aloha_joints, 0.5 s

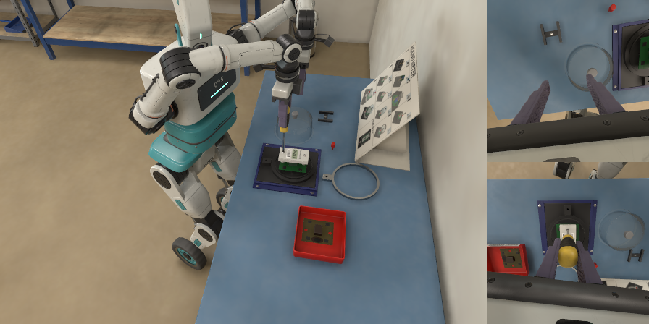R joints 144 3 -119 85 -33 80 47, 394 14 237, 0 0 -100, -24 97 0, 29. L joints 125 67 -96 126 -63 102 -96, 320 270 181, 0 0 -100, 38 -92 0, 73. Torso joints 321. Base. Camera 829 -788 1057, -40 53 -75, 82 56 -5
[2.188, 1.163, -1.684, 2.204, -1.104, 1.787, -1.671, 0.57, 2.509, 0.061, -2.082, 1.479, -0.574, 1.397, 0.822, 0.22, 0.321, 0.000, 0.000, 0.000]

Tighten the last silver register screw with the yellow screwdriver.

[2.187, 1.163, -1.685, 2.203, -1.105, 1.786, -1.671, 0.57, 2.580, 0.010, -2.182, 1.485, -0.466, 1.339, 1.851, 0.00, 0.322, 0.000, 0.000, 0.000]
